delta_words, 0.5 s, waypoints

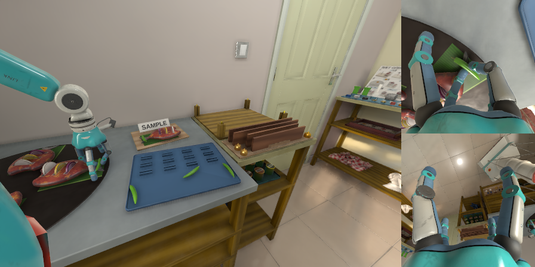R 435 -92 -163, 0 100 0, -77 0 64, 126, tips 0 -73 123, 72 0 123, 0 72 123, -72 0 123. L -340 310 396, 0 100 1, 92 0 39, 6, tips 0 10 122, 76 0 122, 0 -10 123, -76 0 122. Base. Head 40 27. Camera 331, 0 45 89, 100 0 0

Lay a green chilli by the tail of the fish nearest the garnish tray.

R right 0i500500500 L right 1 up 22 tipaway 0 open 13t500507500i510500495m500492500r493500496 B500500500
